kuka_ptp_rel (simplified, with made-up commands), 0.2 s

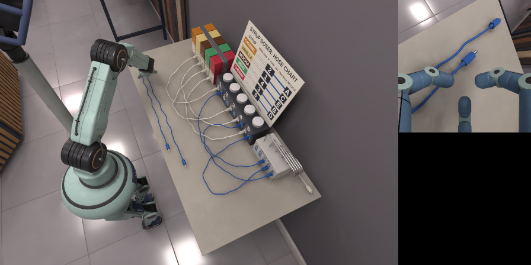R joints -49 48 93 -96 -22 122, 352 577 57, 1 65 -76, 87 37 33, 31, tips 0 -24 133, 20 11 132, -21 12 132. Torso joints 316. Base. Camera 247 -498 1086, 19 45 -87, 92 -40 -1

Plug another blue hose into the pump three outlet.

PTP_REL {A1 -0.35, A2 0.48, A3 -1.00, A4 -1.10, A5 0.17, A6 1.48}
GRIP(31.5)
